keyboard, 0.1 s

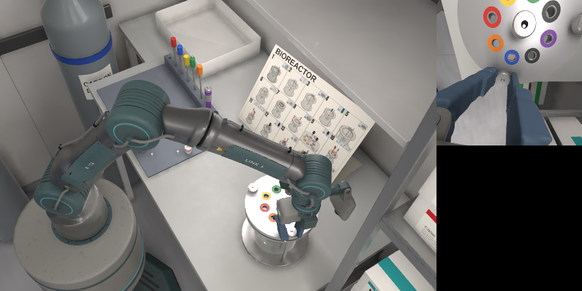R 197 1018 498, 0 100 0, 97 0 24, 24. Base. Camera 1223, 0 80 60, 100 0 0

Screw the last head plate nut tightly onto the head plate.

> s1 e2 x10
